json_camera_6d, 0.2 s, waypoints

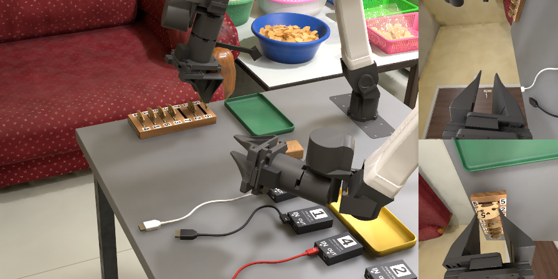R -14 -103 1543, -29 81 51, 44 58 -68, 44. L 52 11 1230, -86 -31 40, -18 92 34, 28. Camera 797, 2 -85 -53
{"right": {"position": [-0.014, -0.103, 1.543], "rotation": [0.852, -0.028, 0.522, 0.438, 0.583, -0.684], "gripper": 0.044}, "left": {"position": [0.052, 0.011, 1.230], "rotation": [0.473, -0.221, 0.853, -0.180, 0.923, 0.339], "gripper": 0.028}}

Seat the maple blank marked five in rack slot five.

{"right": {"position": [-0.017, -0.100, 1.544], "rotation": [0.851, -0.025, 0.524, 0.438, 0.584, -0.683], "gripper": 0.039}, "left": {"position": [0.052, 0.011, 1.230], "rotation": [0.475, -0.221, 0.852, -0.180, 0.923, 0.339], "gripper": 0.028}}
